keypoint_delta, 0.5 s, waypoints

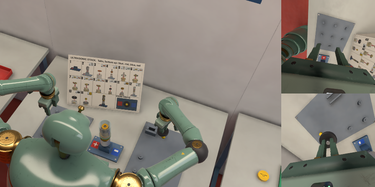R 218 1477 904, 1 100 1, -68 1 -74, 13. L -339 1418 960, 0 100 0, 35 0 94, 50. Base. Camera 1641, 6 79 60, 100 -7 0

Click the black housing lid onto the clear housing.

R324404480495500495502500502 L500500500 B500500500
